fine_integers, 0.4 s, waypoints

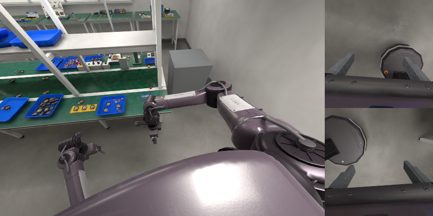R 406 -77 145, 1 0 -100, 97 -25 1, 110. L 418 321 107, 0 0 -100, 0 -100 0, 110. Base. Camera 119 -27 826, 55 -21 -81, -35 -94 0
40572,-7687,14530,24790,19239,72,11000,41814,32056,10721,-31400,4,-5,11000,0,0,0

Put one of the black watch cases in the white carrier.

40804,-7585,14404,24792,19245,27,11000,41975,32118,10648,-31407,2,14,11000,4524,2474,30
